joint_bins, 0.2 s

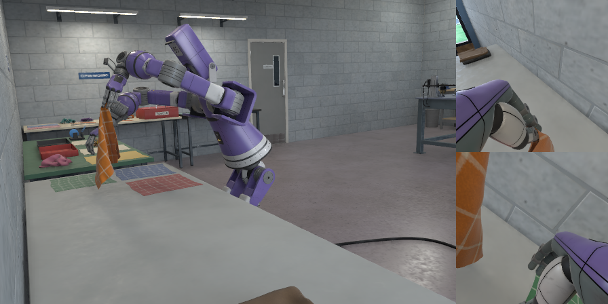R joints 130 49 -109 107 58 -53 67, 591 -153 972, 8 7 -99, 99 10 9, 51, tips 15 14 125, 21 80 125, 4 80 125, -13 80 121. L joints 142 11 -86 81 74 -111 143, 578 8 1193, 37 -25 -89, -33 -94 12, 0, tips 14 -44 123, 21 -51 126, 3 -46 125, -13 -47 122. Torso joints 410. Base. Camera 908 1641 1257, -48 -86 -18, -87 49 -5

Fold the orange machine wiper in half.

128 128 128 128 128 128 128 137 128 128 128 128 128 128 128 128 128 128 128 128 128 128 128 128 128 128 128 0 128 128 128 128 128 128 128 128 128 128 128 128 128 128 128 128
